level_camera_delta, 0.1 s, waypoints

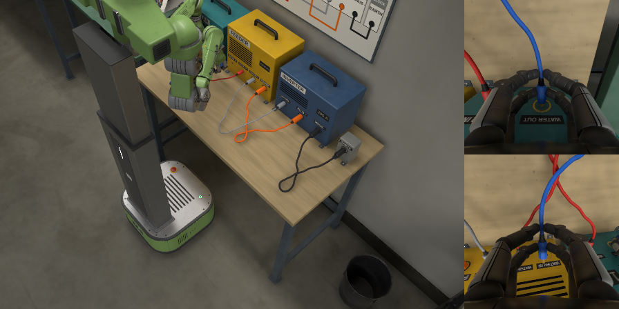R -52 1392 1546, 6 97 25, -66 -15 73, 3, tips 19 -9 147, 18 10 147, -18 14 145, -18 -12 146. L -173 1436 1788, -2 100 -3, -64 1 77, 2, tips 18 8 148, 18 -10 146, -18 -13 146, -18 13 146. Base. Camera 2337, 1 81 59, 100 -1 0

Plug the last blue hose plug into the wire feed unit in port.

R500499501500500499497t500534477i500456467m500459473r500541471 L507497507501500499498t500466477i500544469m500542472r500458471 B500500500
